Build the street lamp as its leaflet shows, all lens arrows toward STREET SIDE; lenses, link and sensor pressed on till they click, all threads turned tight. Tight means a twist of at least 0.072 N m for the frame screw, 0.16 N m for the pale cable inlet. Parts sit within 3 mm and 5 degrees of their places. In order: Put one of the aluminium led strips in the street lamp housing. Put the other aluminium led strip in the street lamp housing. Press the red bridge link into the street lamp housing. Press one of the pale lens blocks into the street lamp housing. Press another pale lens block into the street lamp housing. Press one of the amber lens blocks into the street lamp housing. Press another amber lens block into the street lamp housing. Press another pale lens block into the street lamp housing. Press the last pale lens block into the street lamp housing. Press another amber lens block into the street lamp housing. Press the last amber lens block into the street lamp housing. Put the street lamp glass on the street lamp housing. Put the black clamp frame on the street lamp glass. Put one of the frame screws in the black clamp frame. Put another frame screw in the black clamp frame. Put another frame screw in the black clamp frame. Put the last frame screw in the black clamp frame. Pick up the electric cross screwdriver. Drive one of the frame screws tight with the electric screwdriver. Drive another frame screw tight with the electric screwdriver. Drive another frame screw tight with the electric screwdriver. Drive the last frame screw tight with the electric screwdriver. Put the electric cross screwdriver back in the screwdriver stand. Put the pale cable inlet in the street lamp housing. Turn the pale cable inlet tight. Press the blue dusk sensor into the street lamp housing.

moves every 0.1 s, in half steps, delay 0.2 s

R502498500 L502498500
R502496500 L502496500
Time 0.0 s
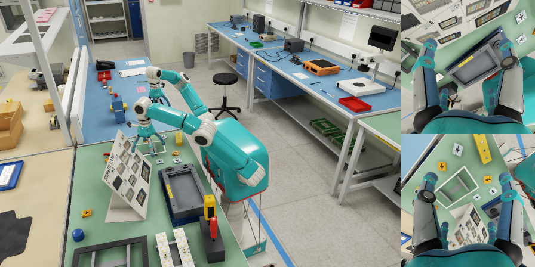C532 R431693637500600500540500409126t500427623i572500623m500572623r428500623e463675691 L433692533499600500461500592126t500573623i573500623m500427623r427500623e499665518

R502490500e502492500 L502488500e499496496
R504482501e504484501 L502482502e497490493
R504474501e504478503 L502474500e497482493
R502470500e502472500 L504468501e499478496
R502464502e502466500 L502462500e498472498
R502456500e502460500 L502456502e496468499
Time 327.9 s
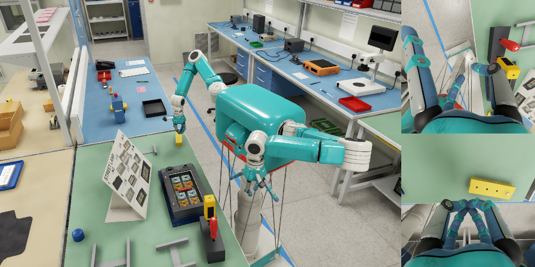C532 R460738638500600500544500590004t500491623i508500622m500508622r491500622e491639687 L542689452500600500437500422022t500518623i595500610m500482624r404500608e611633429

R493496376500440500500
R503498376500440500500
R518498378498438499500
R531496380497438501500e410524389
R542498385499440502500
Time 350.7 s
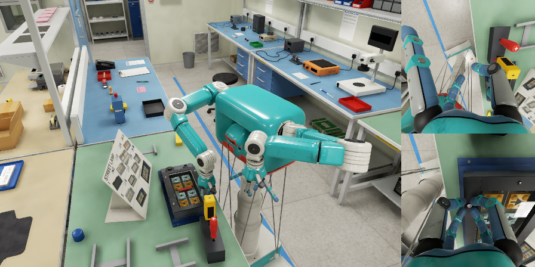C532 R500747509500600501412499548016t500485623i515500622m500514623r486500623e465659561 L542689452500600500437500422022t500518623i595500610m500482624r404500608e611634430

Lt500508503i499500501m500493502r503500503
Lt500526505i491500506m500475505r511500508
Lt500542503i483500511m500456503r519500513
Lt500543498i480500511m500453498r521500512
Lt500533495m500465495
Li492500504
Lm500492497
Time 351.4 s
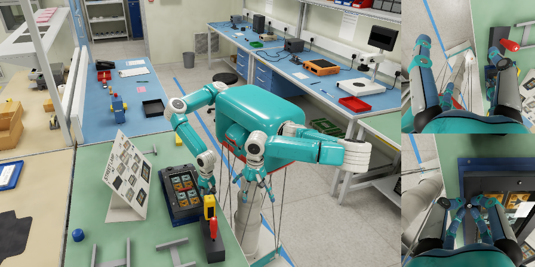C532 R500747509500600501412499548017t500485623i516500623m500515623r485500623e465659561 L542689452500600500437500422108t500561627i578500621m500440627r422500621e611634430

hold
Lt500496499i495500500m500503499r505500500
R502492501 Lt500488499i487500500m500511499r513500500
R502484501 L496498502500502500500m500511500r513500500
R503474499 L475502510500514500500t500490500i489500500m500511500r512500500
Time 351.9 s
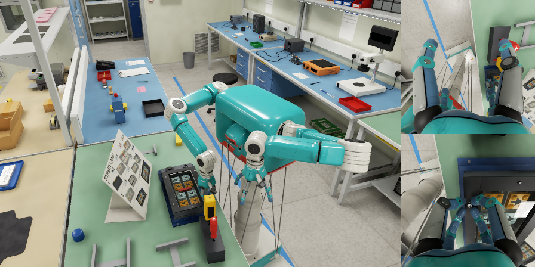C532 R500747509500600501412499548017t500485623i516500623m500515623r485500623e465659561 L542689452500600500437500422126t500572624i572500623m500428624r428500623e611634430

R499466502 L447506517500528500500t500493500i489500500m500511500r512500500
R493454512500504500500 L422510525500540500500t500494500i488500500m500511500r512500500
R484444526500510500500 L404512531500548500500t500495500i488500500m500511500r512500500
R472442553500520500500 L398514534501552503500t500495500i488500500m500511500r512500500
R457446582500530500500 L399514535501552503500t500493500i488500500m500511500r512500500
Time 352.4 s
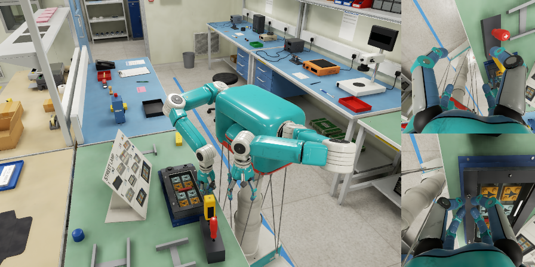C532 R499738510500600500413499549017t500485623i516500623m500515623r485500623e463654563 L529691456501600500421500439095t500556623i552500623m500447623r449500623e598632428

R450448594500534500500 L403514532500550500500t500492500i490500500m500511500r505500500e392504516
R451448596500534500500 L411516530500546500500t500491500i495500500m500505500r505500500e406506520
R452446595501534498500 L441526520501532503500t500491500i496500500m500505500r503500500
R452446595501534498500 L475534510501514503500t500490500
R451446592500534500500e481454615 L495522504499504502500t500493499i486500497m500515497r514500497
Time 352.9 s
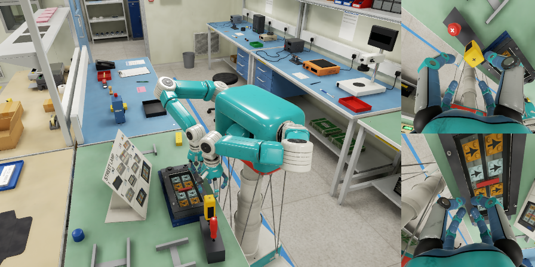C532 R487724532500600500430500571017t500485623i516500623m500515623r485500623e452641583 L503696465501600500402501479071t500545623i539500623m500460624r460500623e568633430

R449446595502534501500 Lt500498500i499500500m500502500r501500500
R449446595502534501500 L502498501t500492498i489500497m500511497r511500497
R449448595501534498500 Lt500499500i506500501m500494501r495500501
R450446594501534498500
R450446594502534501500 Lt500503501m500493501
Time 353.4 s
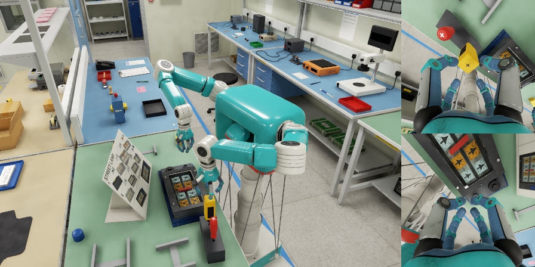C532 R473710557500600500456500590017t500485623i516500623m500515623r485500623e447630615 L501700465500600500401500483052t500535622i530500622m500470622r469500622e564635431

R452446595502534501500e543490625
R453448596500534500500e553498621
R461448595500534500500
R467452592502530501500
R478462575502524501500
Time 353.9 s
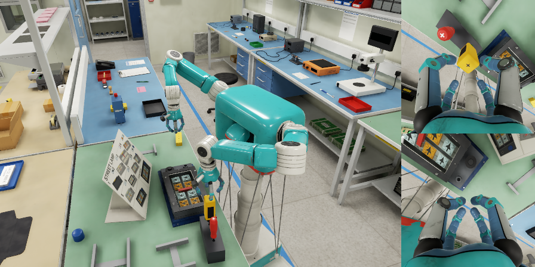C532 R460697582500600499486501599017t500485623i516500623m500515623r485500623e457628650 L502700465500600500402500483060t500537623i537500623m500463623r464500623e564635431

R486472554503518499500 L502498501
R494484529
R499494509500504500500
hold
hold
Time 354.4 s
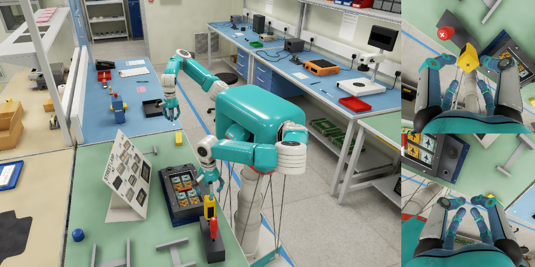C532 R456690597500600500503500600017t500485623i516500623m500515623r485500623e468632668 L502700465500600500402500483060t500537623i537500623m500463623r464500623e564635431

L505520503
L507542504
L505554503
L503554502
L503556502
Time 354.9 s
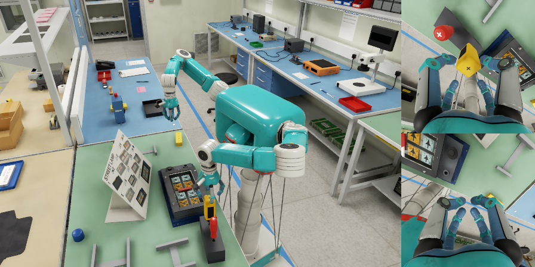C532 R456690597500600500504500600017t500485623i516500623m500515623r485500623e468632668 L502706466500600500402500483060t500537623i537500623m500463623r464500623e564637430

L502556501
L502556501
L502552501
L502542501
L502532501
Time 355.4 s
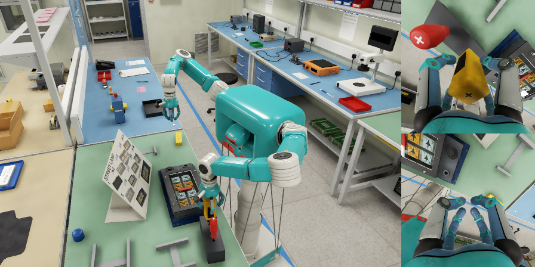C532 R456690597500600500504500600017t500485623i516500623m500515623r485500623e468632668 L502722466500600500402500483060t500537623i537500623m500463623r464500623e561645429

L502516501
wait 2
Lt500496500i496500500m500504500r504500500
Lt500495500i495500500m500505500
Lr505500500
L500498500t500495500i495500500m500505500r504500500
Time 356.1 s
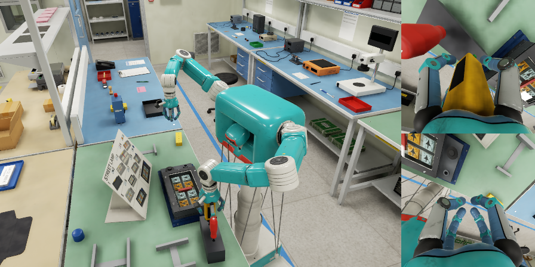C532 R456690597500600500504500600017t500485623i516500623m500515623r485500623e468632668 L502728466500600500402500483059t500536623i536500623m500464623r464500623e559649429

Lt500495500i495500500m500505500r504500500
Li495500500r504500500
Lt500495500i495500500m500504500r504500500
Lt500501500i495500500m500504500r504500500
Lt500501500i495500500m500504500r504500500
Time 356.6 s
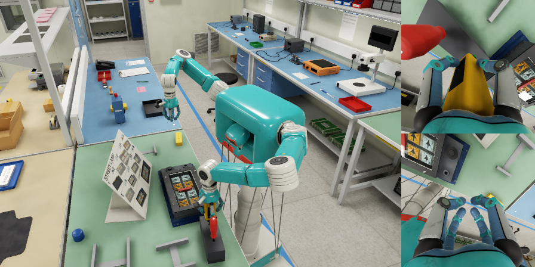C532 R456690597500600500504500600017t500485623i516500623m500515623r485500623e468632668 L502728466500600500402500483044t500529623i529500623m500471623r470500623e559649429

Li500500499m500504500r504500500
Li501500500m500505500r499500500
Lt500494498i491500497m500507497r508500497
Lt500481492i473500487m500525487r525500487
Lt500471484i460500473m500537474r539500474
Lt500469481i458500468m500540469r542500469
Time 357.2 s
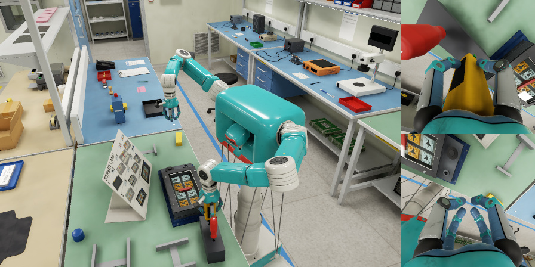C532 R456690597500600500504500600017t500485623i516500623m500515623r485500623e468632668 L502728466500600500402500483038t500528623i526500623m500476623r474500623e559649429

Lt500470482r541500470
Li459500469
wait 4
L502494501
hold
hold
L502462501e505476503
L502428501e514458504
L501408503e518454504
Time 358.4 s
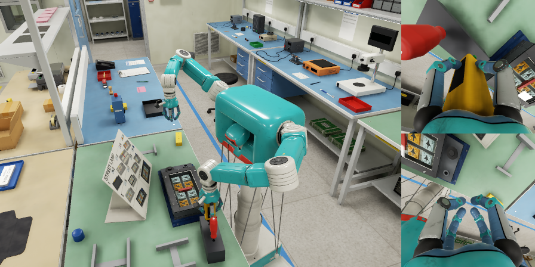C532 R456690597500600500504500600017t500485623i516500623m500515623r485500623e468632668 L502727466500600500402500483035t500526622i524500622m500477622r476500622e559649429

L502406501e518458504
L500414500e516462505
L500432500e511472505
L502460501e507484504
hold
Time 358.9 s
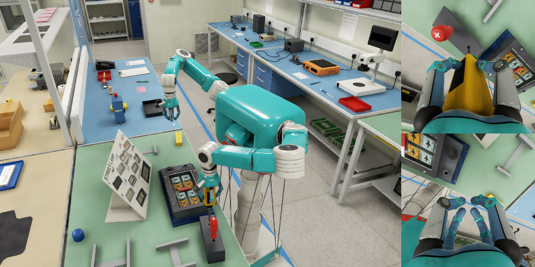C532 R456690597500600500504500600017t500485623i516500623m500515623r485500623e468632668 L502707466500600500402500483035t500526622i524500622m500477622r476500622e563638430

hold
L500496500
hold
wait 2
L502498501
hold
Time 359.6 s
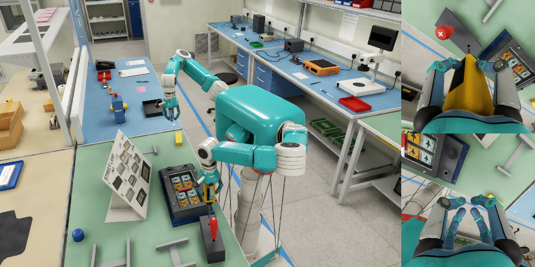C532 R456690597500600500504500600017t500485623i516500623m500515623r485500623e468632668 L502703466500600500402500483035t500526622i524500622m500477622r476500622e564636430

Li459499469m499539471r540499471
hold
Li459499469r540499471
L488496512500502500500i459499469m499539471r540499471
L462496531500508500500i459499469m499539471r540499471
L435496549500512500500i459499469m499539471r540499471
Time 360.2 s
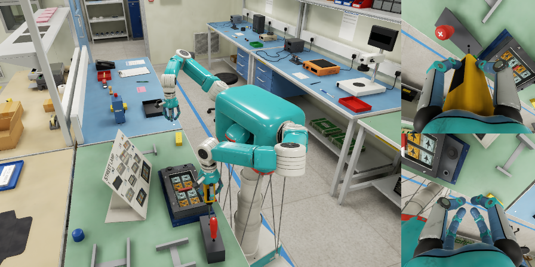C532 R456690597500600500504500600017t500485623i516500623m500515623r485500623e468632668 L502703466500600500402500483035t500526622i524500622m500477622r476500622e564637430

R499498502 L415498563500516500500i459499469m499539471r540499471
L408498570500518500500i459499469m499539471r540499471
L406498574501518503500i459499469m499539471r540499471
L406498574501516503500i459499469m499539471r540498471
L411498570499516502500i459499469m499539471r540498471
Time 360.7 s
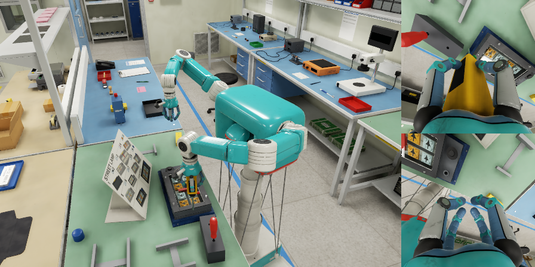C532 R455690597500600500504500600017t500485623i516500623m500515623r485500623e468632668 L485703479501600500400501494035t500526622i524500622m500477622r476500622e545639440

L424500559499514502500i459498468m499539471r540498471
L445504544501510503500i459498468m499539471r540498471
L467504527502506501500i459498468m499539471r540498471
Li459498468m499539471r540498471
L499496502499502502500i459498468m499539471r540498471
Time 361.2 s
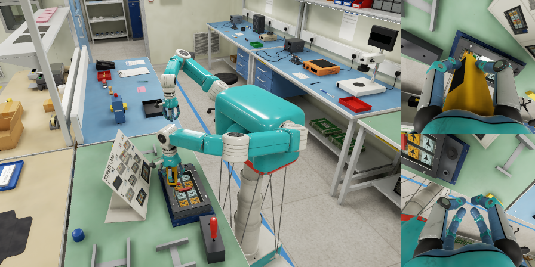C532 R455690597500600500504500600017t500485623i516500623m500515623r485500623e468632668 L462705496500600500400500508035t500526622i524500622m500477622r476500622e526644459

Li459498468m499539471r540498471
Li459498468m499539471r540498471
Li459498468m499539471r540498471
L502498501i459498468m499539471r540498471
L503506502i459498468m499539471r540498471
L504514500i459498468m499539471r540498471
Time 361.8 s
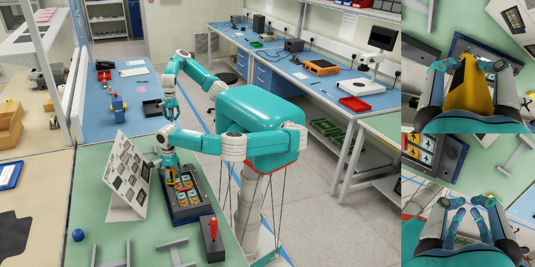C532 R455690597500600500504500600017t500485623i516500623m500515623r485500623e468632668 L461705496500600500400500509035t500526622i524500622m500477622r476500622e524645461

L504516500i459498468m499539471r540498471e497504501
L503514499i459498468m499539471r540498471e500500500
L502506501i459498468m499539471r540498471
Li459498468m499539471r540498471
L502496501i459498468m499539471r540498471
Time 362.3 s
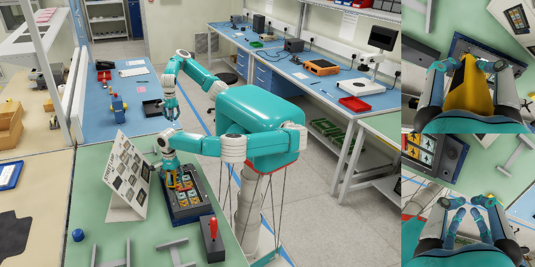C532 R455690597500600500504500600017t500485623i516500623m500515623r485500623e468632668 L461710496500600500400500509035t500526622i524500622m500477622r476500622e524646461

Li459498468m499539471r540498471
Li459498468m499539471r540498471
L502500501i459498468m499539471r540498471
L502506501i459498468m499539471r540498471
L503510502i459498468m499539471r540498471
L504512500i459498468m499539471r540498471
L503514499t500471483i459498468m499539471r540498471
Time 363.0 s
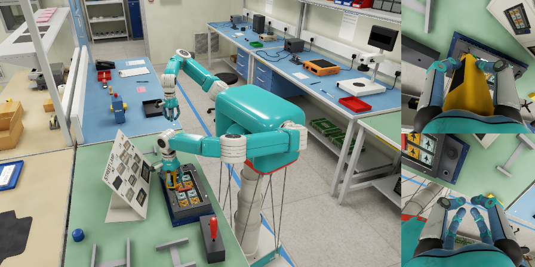C532 R456690597500600500504500600017t500485623i516500623m500515623r485500623e468632668 L461711496500600500400500509035t500526622i524500622m500477622r476500622e524647461

Li459498468m499539471r541498471
Li459498468m499539471r541497471
L503514499i459498469m499539472r540497471
Li459498469m499539472r541497471
L503514499i459498469m499539472r541497471
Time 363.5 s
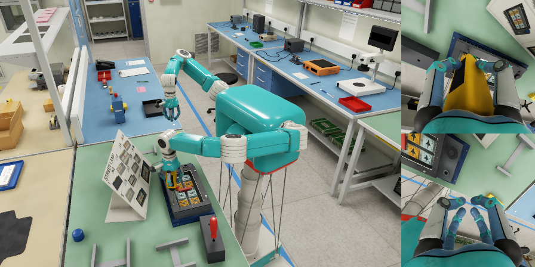C532 R456690597500600500504500600017t500485623i516500623m500515623r485500623e468632668 L461711496499600500400499509035t500526622i524500622m500477622r475500622e524647461

Li459498468m499539471r541497471
Li459498468m499539471r541497471
L503514499i459497469m499539472r541497471
Li459497469m499539472r541497471
L503516499i459497468m498539471r541497470
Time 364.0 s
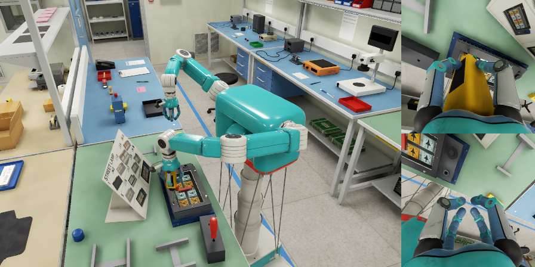C532 R456690597500600500504500600017t500485623i516500623m500515623r485500623e468632668 L461711496499600500400499509035t500526622i524500622m500477622r475500622e524647461

Li459497468m498539471r541497470
L503514499i459497468m498539471r541497470
Li459497468m498539471r541497470
Li459497468m498539471r541497470
L503514499i459497468m498539471r541497470
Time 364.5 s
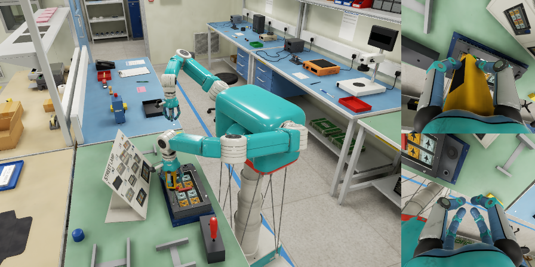C532 R456690597500600500504500600017t500485623i516500623m500515623r485500623e468632668 L461712496499600500400499509035t500526622i524500622m500477622r476500622e524647461

Li459497468m498539471r541497470
L503514499i459497468m498539471r541497470
L503516499i459497468m498539471r541497470
Li459497468m498539471r541497470
Li459497468m498539471r541497470
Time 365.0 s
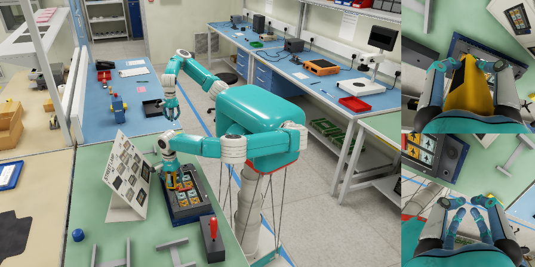C532 R456690597500600500504500600017t500485623i516500623m500515623r485500623e468632668 L461712496499600500400499509035t500526622i524500622m500477622r476500622e524647461

Li459497468m498539471r541497470
Li459497468m498539471r541497470
Li459497468m498539471r541497470
Li459497468m498539471r541497470
Li459497468m498539471r541497470
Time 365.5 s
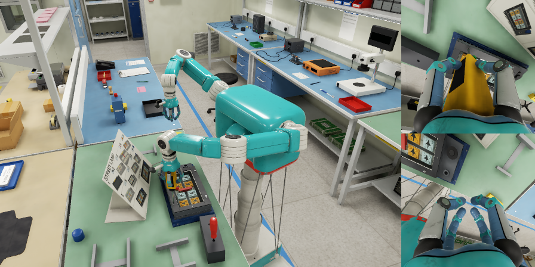C532 R456690597500600500504500600017t500485623i516500623m500515623r485500623e468632668 L461712496499600500400499509035t500526622i524500622m500477622r476500622e524648461

L503514499i459497468m498539471r541497470
L503514499i459497468m498539471r541497470
Li459497468m498539471r541497470
L503514499499500497500i459497468m498539471r541497470
Li459497468m498539471r541497470
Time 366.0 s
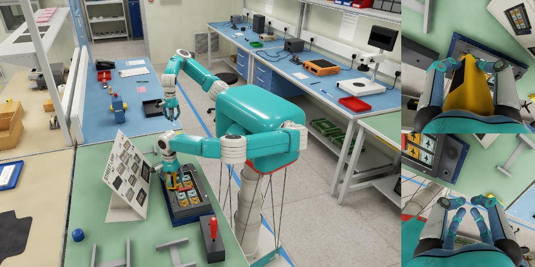C532 R456690597500600500504500600017t500485623i516500623m500515623r485500623e468632668 L461712496499600500400499509035t500526622i524500622m500477622r476500622e524648461

Li459497468m498539471r541497470
Li459497468m498539471r541497470
Li459497468m498539471r541497470
Li459497468m498539471r541497470
Li459497468m498539471r541497470
